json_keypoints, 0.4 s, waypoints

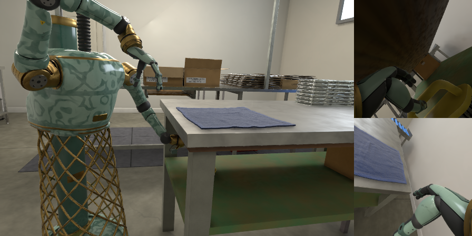R 327 26 916, 0 0 -100, 100 0 0, 81, tips 13 -10 103, 18 89 104, 3 90 105. L 348 425 587, 57 42 -71, -56 -43 -71, 45, tips 13 -10 104, 18 -67 106, 4 -67 105. Camera 785 -483 969, -54 81 -22, 82 56 4
{"right": {"points": [327.6, 26.1, 1035.6, 277.1, 25.8, 915.7, 377.7, 25.9, 915.6], "thumb": [12.6, -10.3, 103.3], "index": [17.8, 89.0, 104.3], "middle": [3.4, 89.6, 105.3]}, "left": {"points": [279.9, 374.6, 672.1, 329.5, 411.6, 564.3, 366.0, 439.2, 610.0], "thumb": [13.0, -10.0, 104.3], "index": [17.6, -67.4, 105.5], "middle": [3.6, -67.3, 104.9]}}

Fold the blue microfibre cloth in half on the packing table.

{"right": {"points": [327.9, 26.0, 1035.5, 277.4, 25.9, 915.5, 378.0, 25.9, 915.4]}, "left": {"points": [250.5, 338.6, 674.6, 309.9, 365.7, 569.0, 347.2, 388.8, 615.1], "thumb": [12.9, -11.2, 104.3], "middle": [3.7, -66.6, 104.8]}}
